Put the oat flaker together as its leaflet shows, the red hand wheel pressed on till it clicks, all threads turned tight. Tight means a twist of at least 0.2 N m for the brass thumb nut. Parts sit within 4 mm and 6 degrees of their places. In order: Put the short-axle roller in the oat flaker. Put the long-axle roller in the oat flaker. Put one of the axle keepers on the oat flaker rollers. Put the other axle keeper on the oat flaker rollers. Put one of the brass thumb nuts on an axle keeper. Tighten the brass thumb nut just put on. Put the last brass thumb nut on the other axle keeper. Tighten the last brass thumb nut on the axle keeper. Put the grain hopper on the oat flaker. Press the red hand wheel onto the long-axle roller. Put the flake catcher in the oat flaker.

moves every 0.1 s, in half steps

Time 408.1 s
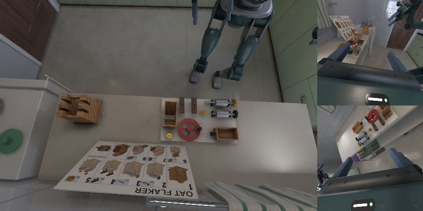C573 R546614365510573432413540529110e490615440 L648625337401508491492509599110e717665400

hold
R500506500 L500506500
R500520500e500518502 L500520500e500518500
R500536500e500536500 L500536500e500536500
R500546500e500544502 L500546498e500544500
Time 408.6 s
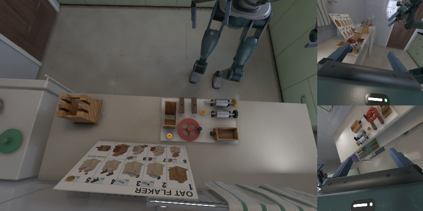C573 R546620365510573432413540529110e489619440 L648631337401508491492509599110e717669400

R500546500e500544504 L500546500e498544502
R500542500e500542502 L500544500e500542502
R500532500e501540494 L500532500e502538496
R500516500e501524492 L500514500e503522494
hold
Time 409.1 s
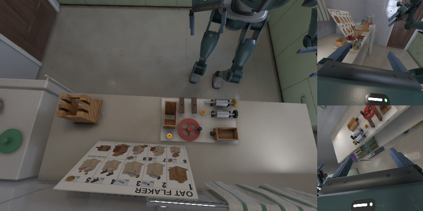C573 R546628365510573432413540529110e490629440 L648639337401507491492509599110e717679400

hold
hold
hold
R500500500 L500502500
B500498501
B501495503
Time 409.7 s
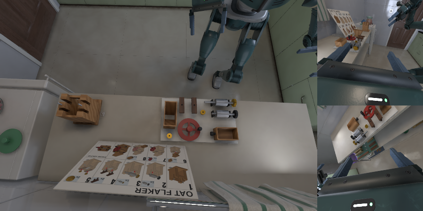C573 R546628365511573432413540529110e489629440 L648639337401507491492509599110e717679400

B503492506
B504488509
B505484511
B506481513
B507478515
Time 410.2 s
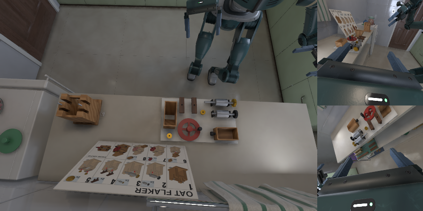C573 R541628362513573433412540525110e482629435 L643639337401507487488509599110e711679403

B507475517
B508472519
B509469521
B510467523
B511466524
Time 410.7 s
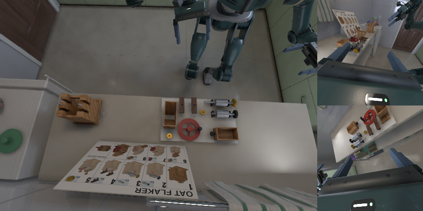C573 R530628354519573434410540518110e467629423 L634639339402507479480510598110e697679409

B511465524
B511464525
B512463526
B512462527
B512462527
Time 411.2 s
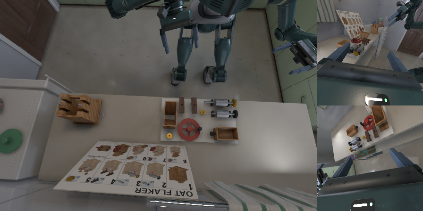C573 R518628344525573436409540509110e449629407 L624639339405508470470509595110e679679415

B512462526
B511463525
B511464525
B511465524
B510467523
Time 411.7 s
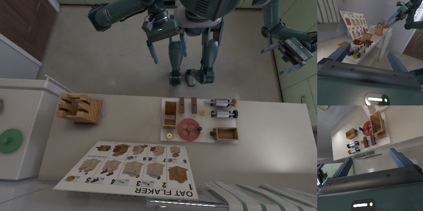C573 R508628333531573439408540500110e432629388 L613639338408507461461509592110e661679419

B509469522
B509471520
B508473518
B507476516
B506480514
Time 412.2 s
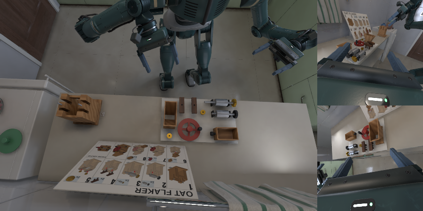C573 R500628325535573441408540494110e420629374 L605639337411508454455510589110e646679421

B505483512
B504486510
B503490507
B502494504
B501497502
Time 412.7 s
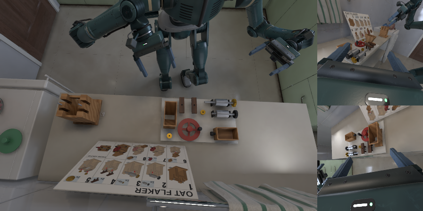C573 R498628321537573442409540491110e416629367 L602639336413508452453509588110e640679422

hold
hold
R504502498500498500500
R508502497500496502500
R511504495500494504500
R517506494500492504493
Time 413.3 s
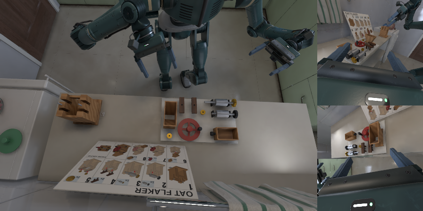C573 R499628320537573443408538489110e417630364 L602639336413508452453509588110e640679422

R531510491499484506500
R546516486499476510489
R556520481499472514500
R560522480498470516494
R562522480498468516500
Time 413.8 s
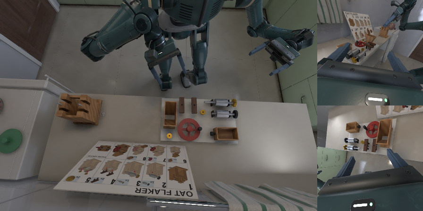C573 R512633316541577451409528468092e428634352 L602639336413508452453509587110e640679422

R562522480499468514495
R560522480499468514500
R560520478499468514495
R560522480499468514500
R560522480499470514494
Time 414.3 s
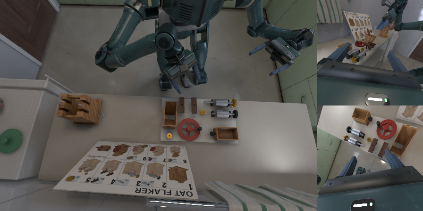C573 R529639310542583464420515441082e444636340 L602639336413508452453509587110e640679422

R560522480499470514500
R560520480499468514495
R560522480499468514500
R558522479499468514495
R558522479499468514500
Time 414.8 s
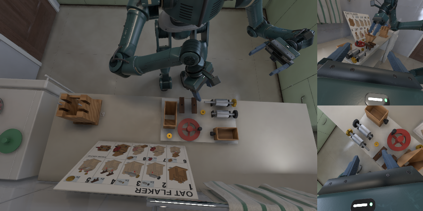C573 R545646305539589476440504420066e460634332 L602639336413508452453509587110e640679422

R560520480499470514494
R560520480499470514500
R558522479499468514495
R558522479499468514500
R558522479499468514494
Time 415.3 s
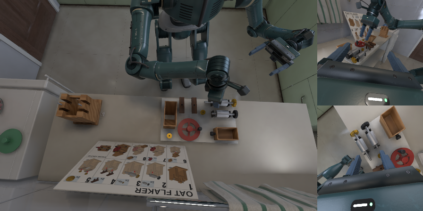C573 R561652299531594486466497406055e479630328 L602639336413508452453509587110e640679422

R558522477497468514500
R556522479497470514497
R550518483499474512500
R542514484499478510500
R529510489499484506500
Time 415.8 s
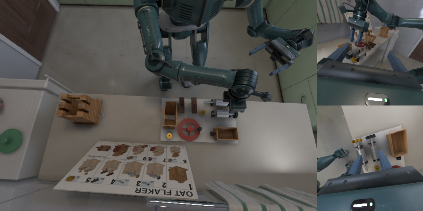C573 R576657294522597492493494400046e498624329 L602639336413508452453509587110e640679422

R517506494498490504500
R506502497
hold
R500500500
hold
R500502500
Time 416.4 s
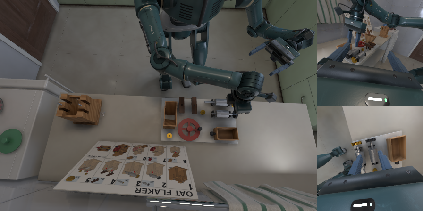C573 R578658293520598492498493400046e502623330 L602639336413508452453509588110e640679422

R492514495
R485528491500502500500
R481548488
R483562488500502500500
R491564491
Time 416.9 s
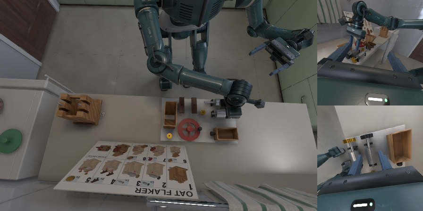C573 R574669290520598492496493400046e498628330 L602639336413508452453509588110e640679422

R500556496500502500500
R504544498
R504536498
R504520498
R502506500
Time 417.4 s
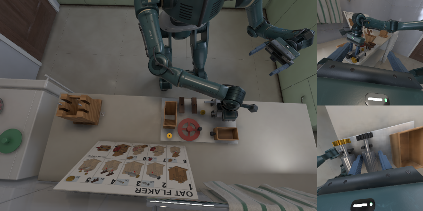C573 R575679289520598492496493400046e499633331 L602639336413508452453509588110e640679422

hold
R498500500500500500479
hold
hold
hold
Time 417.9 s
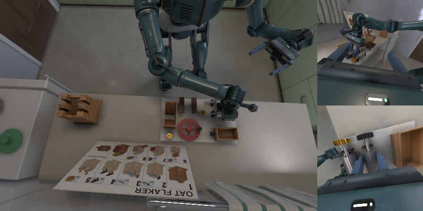C573 R575679290520598492496493400035e498633331 L602639336413508452453509588110e640679422

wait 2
R500482498
R498460498
R488428499
R474406502e479468490
R454404502498500500500e463470488
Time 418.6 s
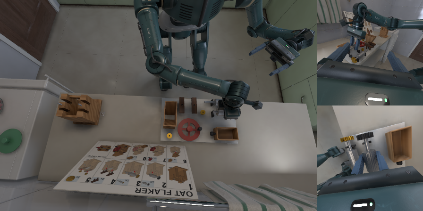C573 R572666290520598492496493400035e496628329 L602639336413507452453509588110e640679422

R436416502496500502500e443470489
R416436500492500501500
R402456499488500501500
R394472498486500501500
R392480498486500501500
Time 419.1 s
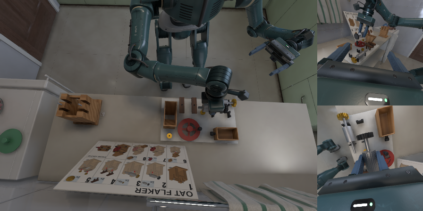C573 R549651290520597483495484401035e474624328 L602639336413508452453509588110e640679422

R392482498488500501500
R392482498488500501500
R392482498486500501500
R392482496486500501500
R392482498486502501500
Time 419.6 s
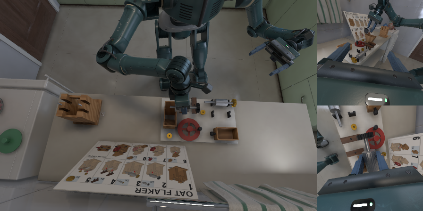C573 R519647289519594471496471404035e447625336 L602639336413507452453509588110e640679422

R394482498486502501500
R394480498486500501500
R394480498486500501500
R394480498486500501500
R394480498486500501500
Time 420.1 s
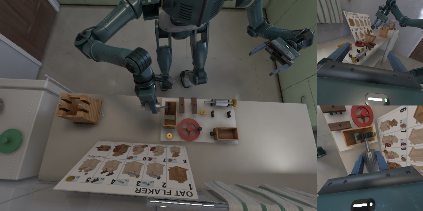C573 R490642288519589459495459409035e425624353 L602639336413507452453509588110e640679422

R394480498486502501500
R394480498486502501500
R394480498486500503500
R394480498486500501500
R394478498486502501500
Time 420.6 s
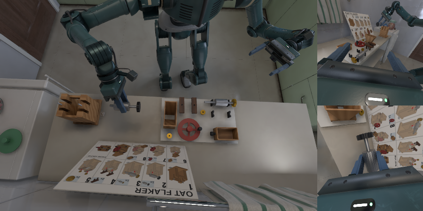C573 R460638288518583447495447415035e411619374 L602639336413508452453509588110e640679422

R394480500486502501500
R396480500486502501500
R396480498486500501500
R394484500490500501500
R393490502492502501500
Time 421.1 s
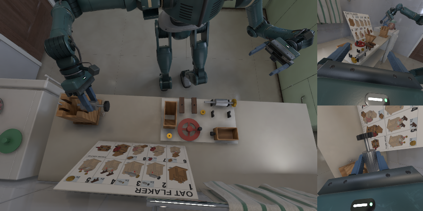C573 R431633287517576438495438422035e405612392 L602639336413508452453509588110e640679422

R397496504
R403500507
R421502505498500500500
R445500505
R474498504
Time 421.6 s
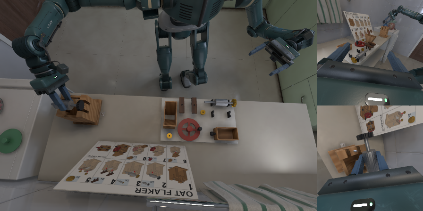C573 R407634288517575436495436424035e405610397 L602639336413508452453509588110e640679422

hold
hold
R502496500
hold
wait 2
R500494500
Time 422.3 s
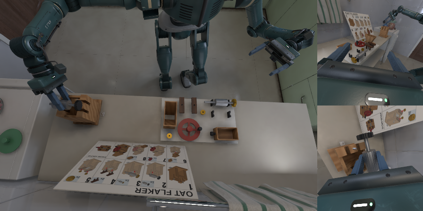C573 R407634289517575436495436424035e405610397 L602639336413508452453509588110e640679422

hold
hold
hold
R500514500
R498532500500498500500
R496542502
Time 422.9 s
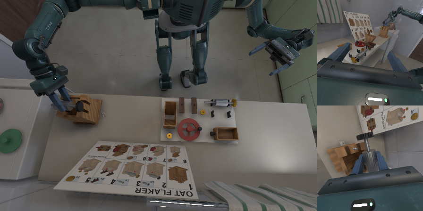C573 R406638288517575436495436423035e405610397 L602639336413508452453509588110e640679422

R496540502498500500500
R498526502
hold
hold
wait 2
R502498500
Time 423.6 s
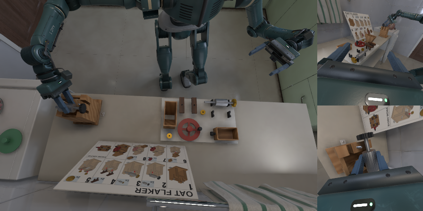C573 R406644288517575436495435424035e405609398 L602639336413508452453509588110e640679422

R502502500
R500506500
R500506500
R500506500
R500506502
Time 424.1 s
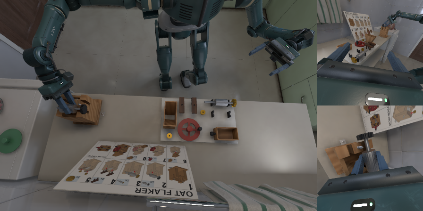C573 R406646288517575436495435424035e405609398 L602639336413508452453509588110e640679422

R500508502
R500506502
R502506500
R502506500
R500508502
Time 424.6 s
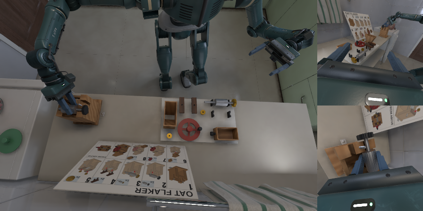C573 R406649288517575436495435424035e405609398 L602639336413508452453509588110e640679422

R500508502
R500506502
R502506500
R500506502
R500508502
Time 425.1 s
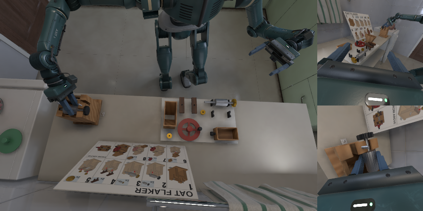C573 R406652288517575436495435424035e405609398 L602639336413508452453509588110e640679422

R500508502
R502506500
R500506500
R500506502
R500506502
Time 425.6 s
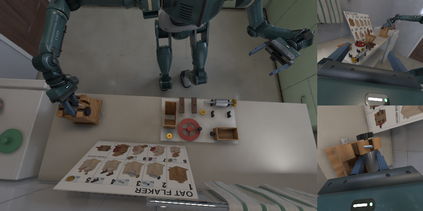C573 R406654288517574435495435424035e405609398 L602639336413508452453509588110e640679422

R500510500
R500514500
R500498500500500500500
R500498500504500500500
hold
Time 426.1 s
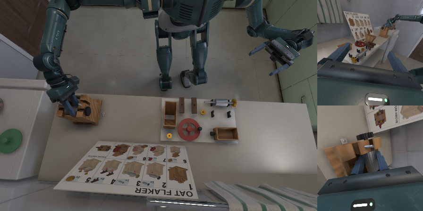C573 R406654288517574435496435424035e405609398 L602639336413508452453509588110e640679422

hold
hold
hold
R500502500500500500510
R500500500502500500504
hold
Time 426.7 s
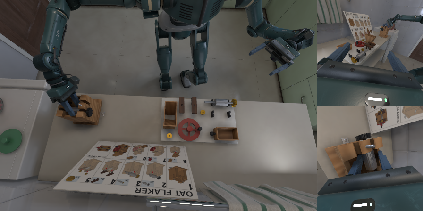C573 R406655289517575436496436423045e405609398 L602639336413507452453510588110e640679422

R501496494498500500497
R501492490496500500505
hold
R503494494
R500488500
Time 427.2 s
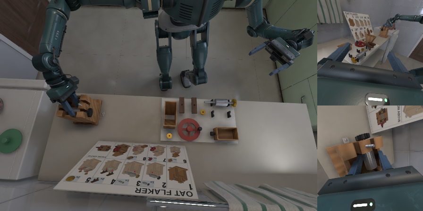C573 R406655289517576437496437423046e405609398 L602639336413508452453510588110e640679422

R499478506
R499464506
R499452506
R508432505
R522420502
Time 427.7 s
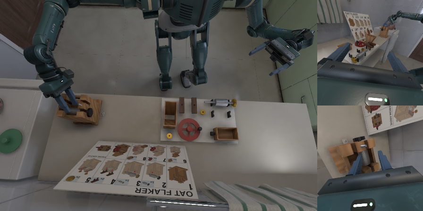C573 R406643290517575436495435424045e405608400 L602639336413508452453510587110e640679422

R557444495500500502500
R588480488500500504500
R602504486498502504500
R604512484
R604514484498502502500
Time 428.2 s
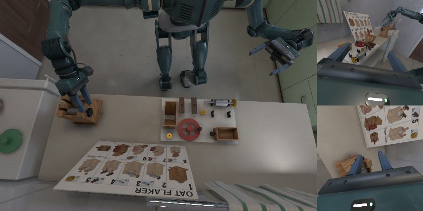C573 R428637287514574435496434425045e405610396 L602639336413507452453509588110e640679422

R604514484500502504500
R606516486500502504500
R604514484498502502500
R604514484498502502500
R604514484498502504500e534542419
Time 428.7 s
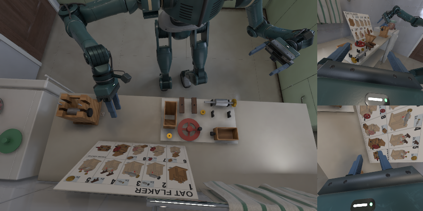C573 R457641283511574433497433426045e409621378 L602639336413508452453509588110e640679422

R604514484498502504500e544536414
R604514484500502504500e550536414
R604514484500502502500
R604512484498504502500
R604514488498502504500
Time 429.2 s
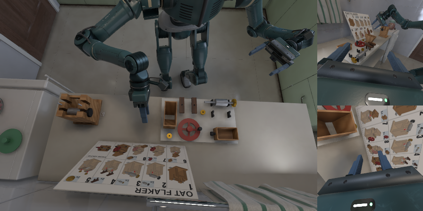C573 R486644278507573432497432427045e424631355 L602639336413508452453509587110e640679422

R605514492498502504500
R605514498496502504500
R604514506494502503497
R603512516492502503500
R600510526492502501494
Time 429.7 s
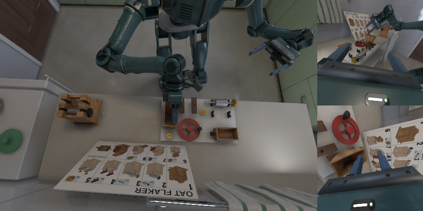C573 R515648279502570428498428430042e446636339 L602639336413508452453509587110e640679422

R595510541490502501500e570488464
R587508556486502503494e557466467
R574504571484502502500e553456471
R563504582484500500494e557448473
R556504588482500500500e569448476
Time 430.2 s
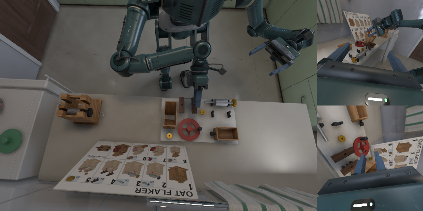C573 R538650295501559419498419441025e463627330 L602639336413508452453509588110e640679422

R552506589482502502495e580446477
R551522581484502502500e594452485
R552544567486502501500e603462494
R545566536492500499500e588474502
R535584507498500500500e566486504
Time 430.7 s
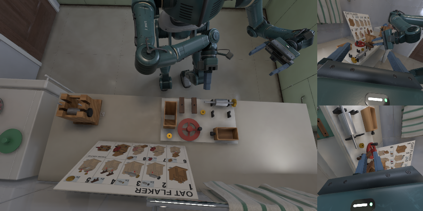C573 R552659314499546411499411454020e488616327 L602639336413507452453509588110e640679422

R523576494e550492507
R515554493e534492505
R508528497e518498504
Re504496500
hold
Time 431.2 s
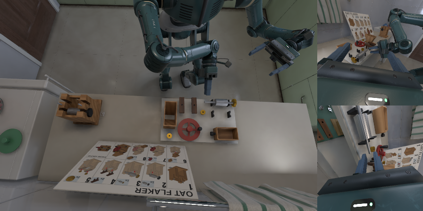C573 R555671313499546411498411454020e496614328 L602639336413508452453509588110e640679422

hold
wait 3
R500502500
hold
hold
hold
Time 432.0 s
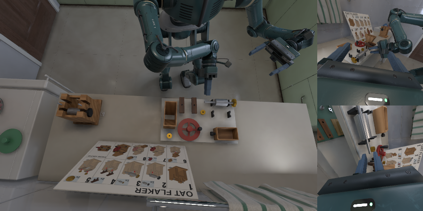C573 R555671313500547411498411453020e496614328 L602639336413508452453509588110e640679422

R499506490e500492500
R500512478e508474503
R499516468498498500500e508470503
R499520464e506478503
R501520468e502488500
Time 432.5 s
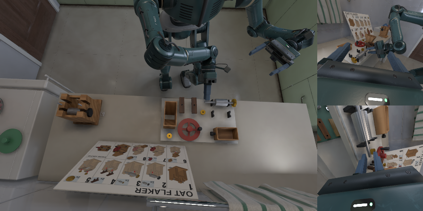C573 R555675306500546411499411454020e498609329 L602639336413508452453510587110e640679422

R500518474
R499510486
R500504496
hold
R500500500500500498480
